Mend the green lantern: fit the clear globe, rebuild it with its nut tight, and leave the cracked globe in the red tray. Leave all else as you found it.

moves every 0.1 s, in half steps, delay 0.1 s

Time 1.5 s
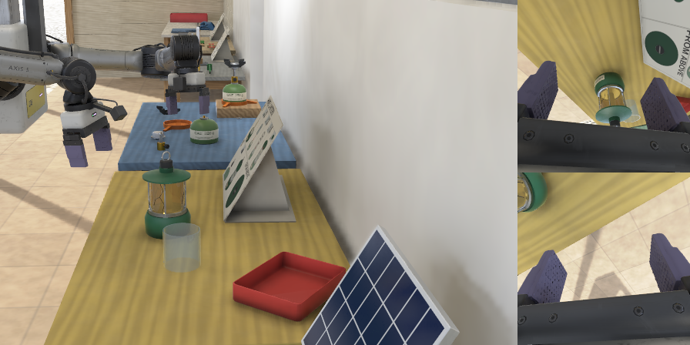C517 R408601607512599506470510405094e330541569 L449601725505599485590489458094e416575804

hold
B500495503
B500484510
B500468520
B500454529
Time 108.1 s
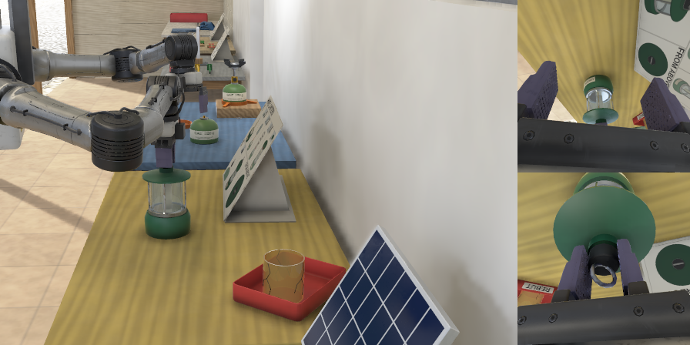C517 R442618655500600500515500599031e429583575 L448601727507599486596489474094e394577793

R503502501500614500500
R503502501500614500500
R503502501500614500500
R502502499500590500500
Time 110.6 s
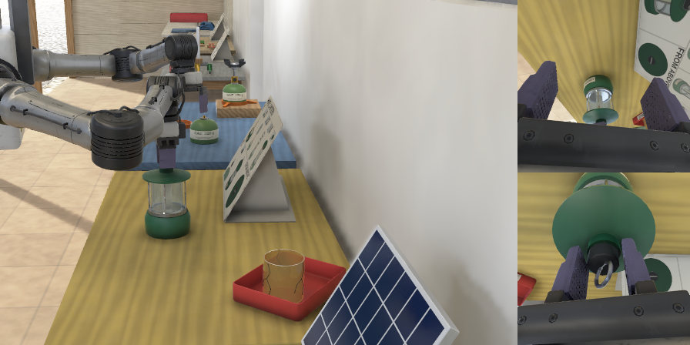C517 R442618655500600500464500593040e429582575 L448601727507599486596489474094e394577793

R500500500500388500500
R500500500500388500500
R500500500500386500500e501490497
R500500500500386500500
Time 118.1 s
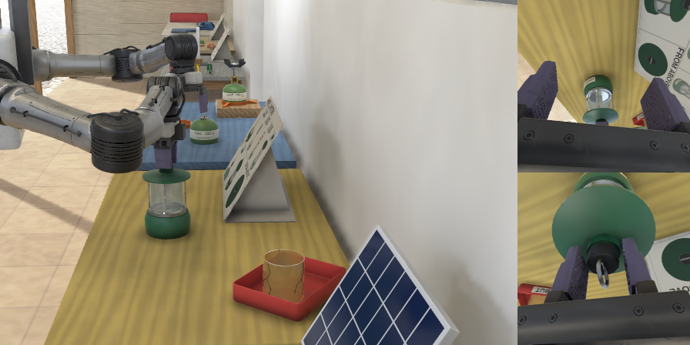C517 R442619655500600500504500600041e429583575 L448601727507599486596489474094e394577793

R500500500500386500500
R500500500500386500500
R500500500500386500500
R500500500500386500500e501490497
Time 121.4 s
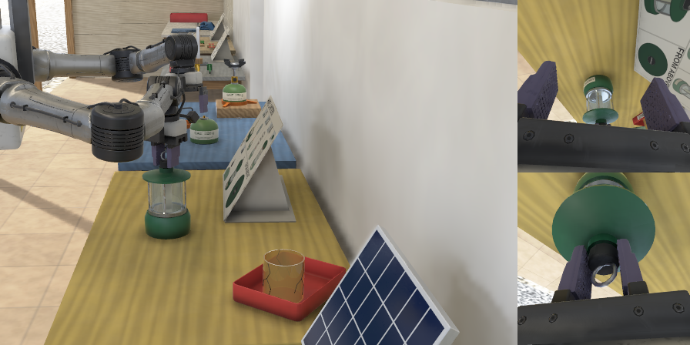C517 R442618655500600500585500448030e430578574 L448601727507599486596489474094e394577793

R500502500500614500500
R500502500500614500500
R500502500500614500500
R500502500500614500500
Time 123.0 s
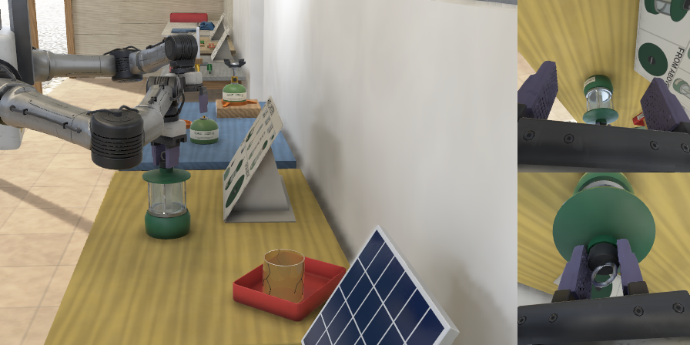C517 R442618655500600500423500564030e429582575 L448601727507599486596489474094e394577793

R501502502500614500500e500502500
R503502501500614500500
R503502501500614500500
R503502501500614500500
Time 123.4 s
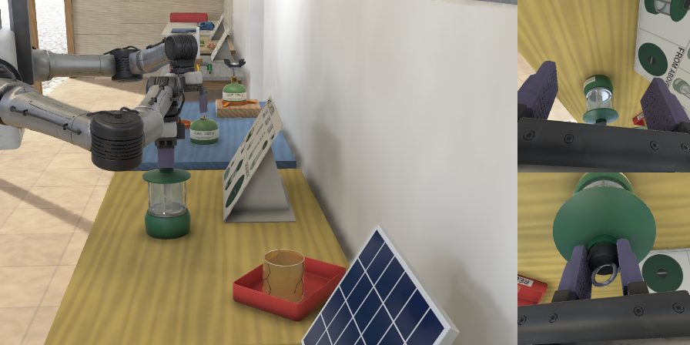C517 R442618655500600500495500600030e429583575 L448601727507599486596489474094e394577793

R503502501500614500500
R503502501500614500500e500502500
R502502499500614500500
R502502499500614500500
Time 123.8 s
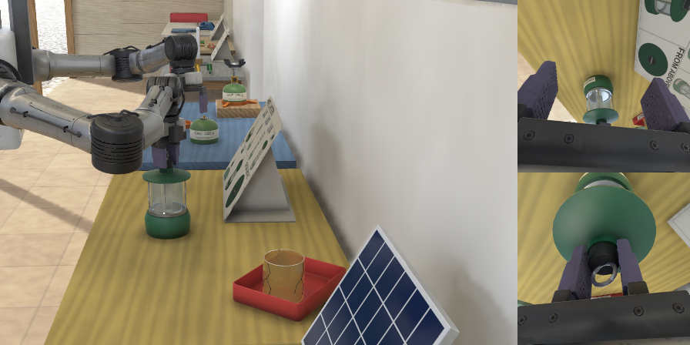C517 R442619655500600500562500579030e429584575 L448601727507599486596489474094e394577793

R502502499500606500500
R502502499500568500500
R502502499500526500500
hold
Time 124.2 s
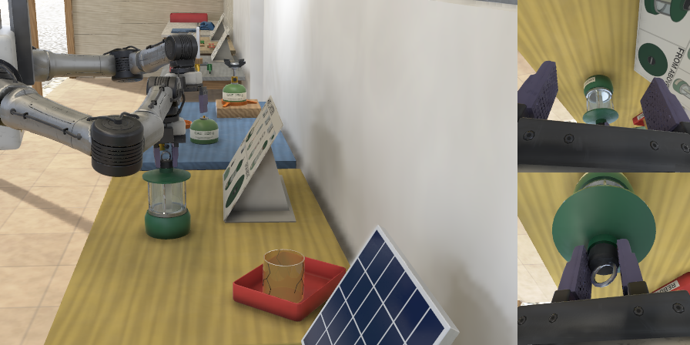C517 R442619655500600500598500519030e429585575 L448601727507599486596489474094e394577793

hold
R502502499500500500510
hold
hold
hold
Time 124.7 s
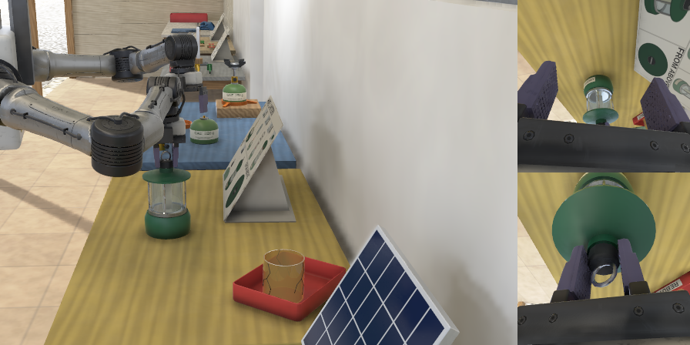C517 R442619655500600500598500518037e429585575 L448601727507599486596489474094e394577793

R500500500500492500500
R498500501500454500500
R500500500500412500500
R500500500500392500500e501488497
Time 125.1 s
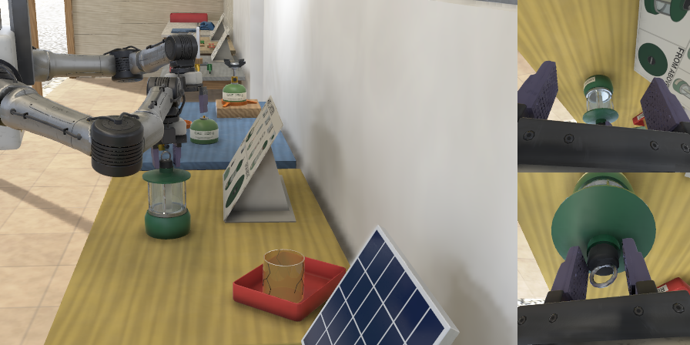C517 R442619655500600500592500539040e429585575 L448601727507599486596489474094e394577793

R500500500500388500500
R500498500500388500500
R500500500500388500500
R500500500500388500500
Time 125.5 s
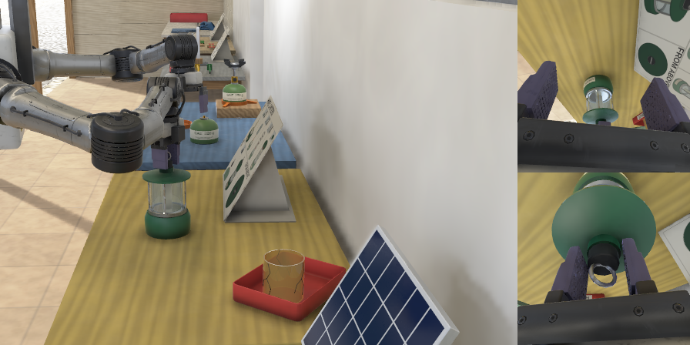C517 R442619655500600500535500594040e429584575 L448601727507599486596489474094e394577793

R500500500500388500500
R500500500500388500500
R500500500500386500500e502488499
R500498500500388500500
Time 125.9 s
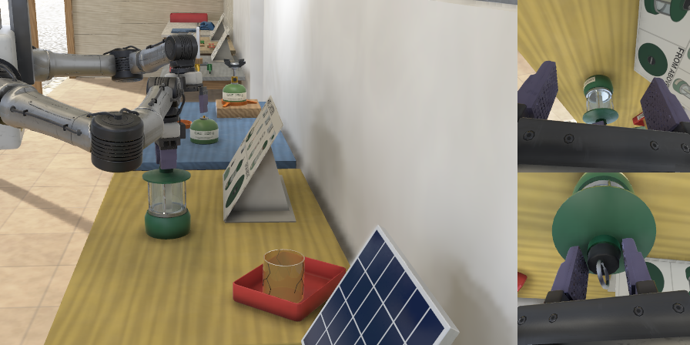C517 R442619655500600500456500590040e429583575 L448601727507599486596489474094e394577793

R500498500500388500500
R500500500500388500500
R500500500500388500500
R500500500500388500500
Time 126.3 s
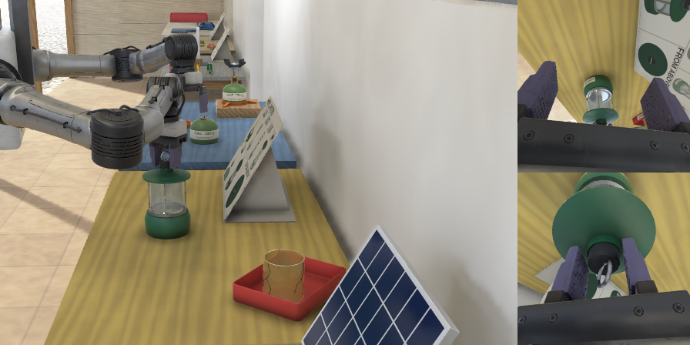C517 R442619655500600500405500530040e429582575 L448601727507599486596489474094e394577793

R500500500500386500500
R500500500500388500500e501488497
R500500500500396500500
R500500500500432500500
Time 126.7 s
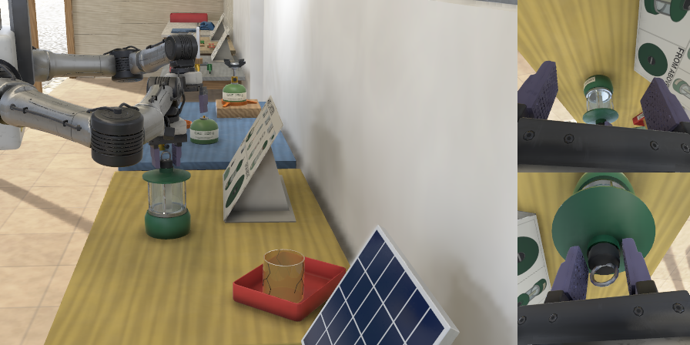C517 R442619655500600500412500452040e429581574 L448601727507599486596489474094e394577793

hold
R500500500500496500500
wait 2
R500500500500500500477
hold
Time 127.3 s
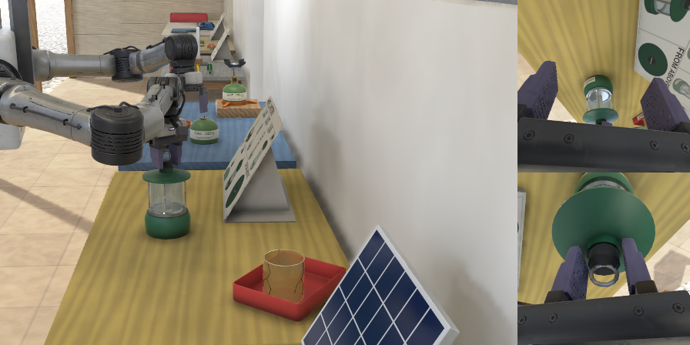C517 R442619655500600500424500435040e430580574 L448601727507599486596489474094e394577793

hold
hold
hold
hold
R500500500500506500500
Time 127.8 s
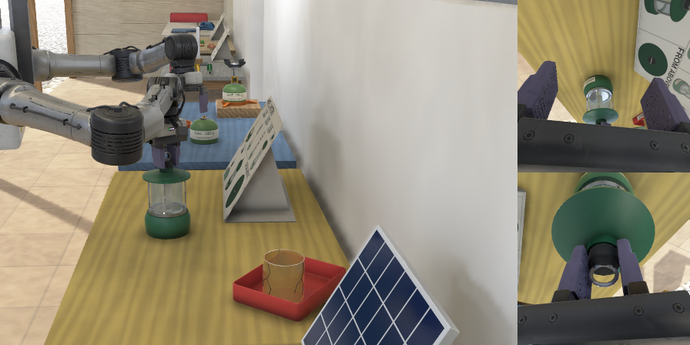C517 R442619655500600500424500435031e430580574 L448601727507599486596489474094e394577793

R500500500500540500500
R500500500500578500500
R501500502500596500500
R501502502500598500500
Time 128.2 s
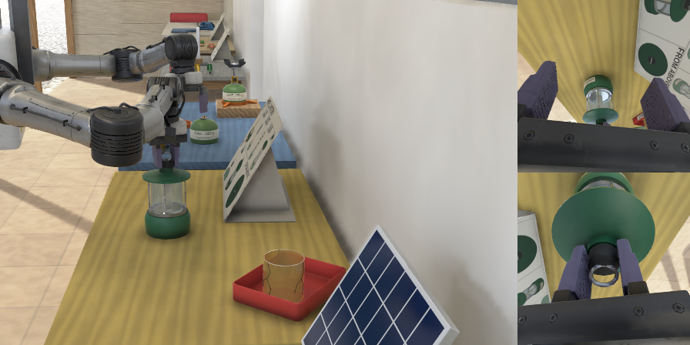C517 R442619655500600500406500466031e429580574 L448601727507599486596489474094e394577793

R501502502500598500500
R501504502500600500500e500502500
R500504500500600500500
R500504500500600500500
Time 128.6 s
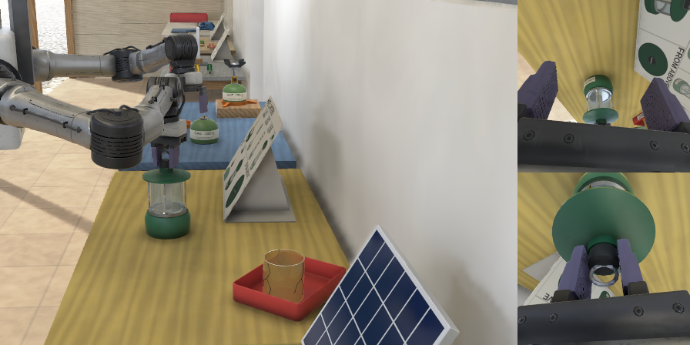C517 R442619655500600500407500536031e429582575 L448601727507599486596489474094e394577793

R501504502500600500500
R501506502500600500500
R501506502500600500500
R503506501500598500500e499502498
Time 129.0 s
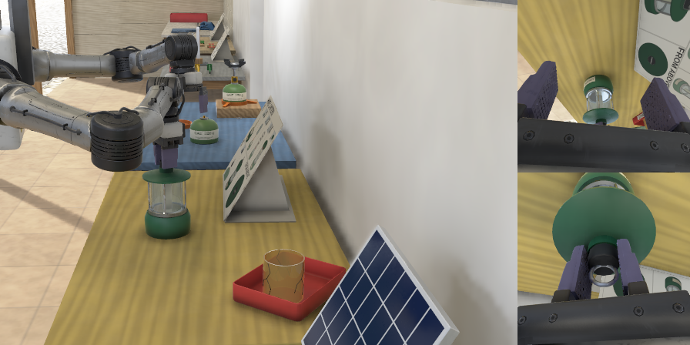C517 R442619655500600500454500589031e429583575 L448601727507599486596489474094e394577793

R503506501500600500500
R502506499500598500500
R502506499500586500500
R502506499500570500500
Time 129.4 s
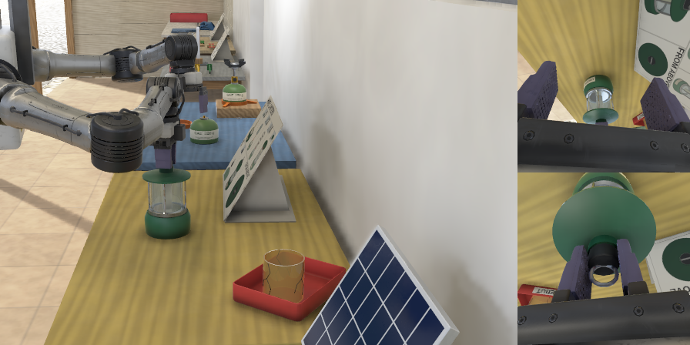C517 R442619655500600500522500598031e429583575 L448601727507599486596489474094e394577793

R502506499500564500500
R502506499500564500500
R500506500500564500500
R500504500500560500500
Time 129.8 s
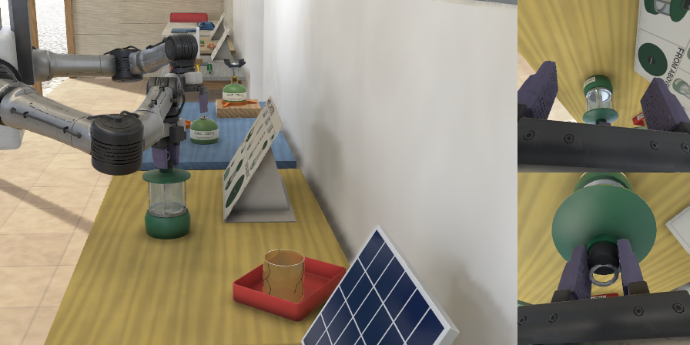C517 R442619655500600500562500578031e429585575 L448601727507599486596489474094e394577793

R500504500500540500500e500498500
hold
hold
hold
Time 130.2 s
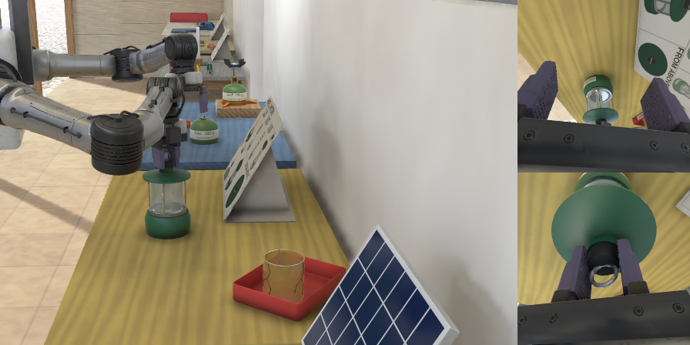C517 R442619655500600500578500562031e429585575 L448601727507599486596489474094e394577793

R500504500501502502517
hold
hold
hold
hold
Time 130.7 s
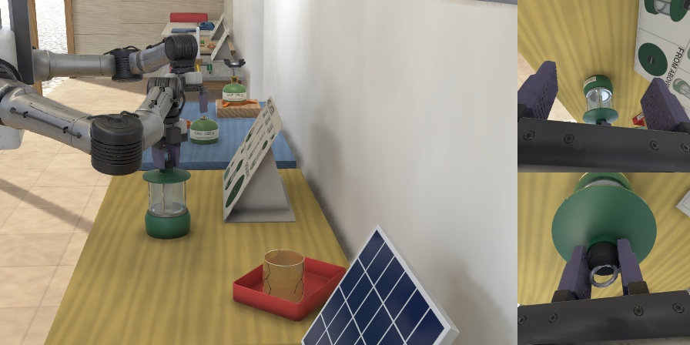C517 R442619655500600500579500562034e429585575 L448601727507599486596489474094e394577793

hold
hold
hold
R500486500500500500540
R500462500500500500540
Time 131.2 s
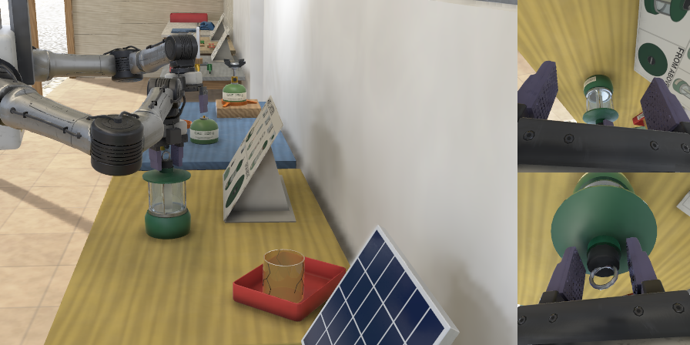C517 R442620655500600500579500562048e429585575 L448601727507599486596489474094e394577793

R500438500501496497537
R499424498500488493500
R494422494502480487500e502448492
R484426486502474485500e494436483
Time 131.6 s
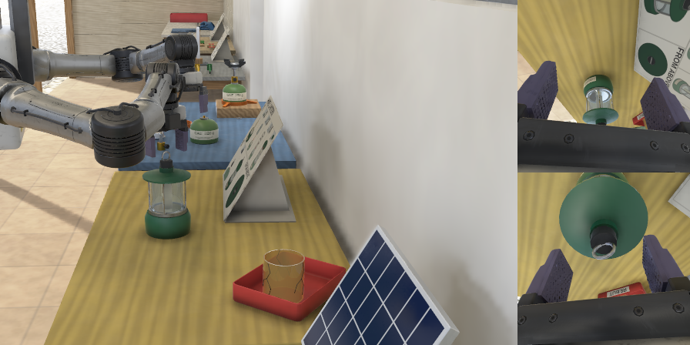C517 R442608655502600501576498564084e430580575 L448601727507599486596489474094e394577793

R472438477502472485500e485446472
R461452470502472485500
R455468469502474485500
R458480469502478487500
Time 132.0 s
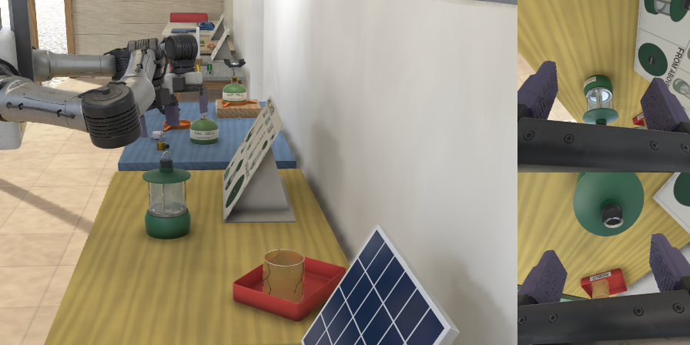C517 R437595651513599504562489578094e427569570 L448601727507599486596489474094e394577793

R470490478502484492500
hold
hold
hold
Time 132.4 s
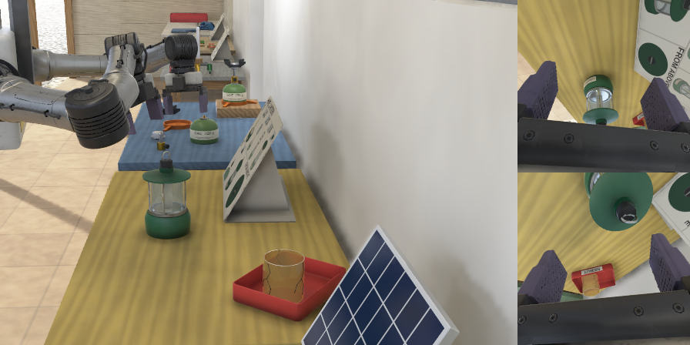C517 R430592646520598507551484584094e423568564 L448601727507599486596489474094e394577793

hold
hold
hold
hold
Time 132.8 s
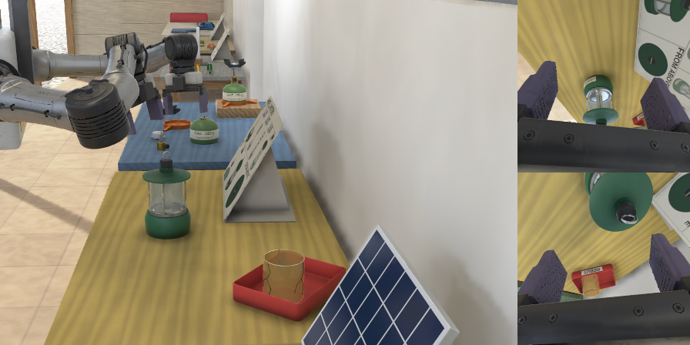C517 R430592646519598507551484584094e423568564 L448601727507599486596489474094e394577793

hold
hold
hold
hold
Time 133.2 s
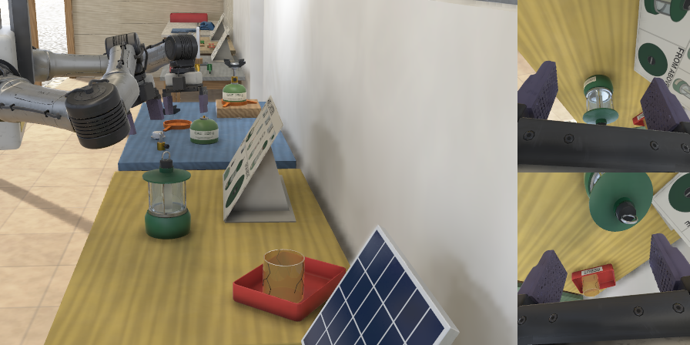C517 R430592646519598507551484584094e423568564 L448601727507599486596489474094e394577793

done
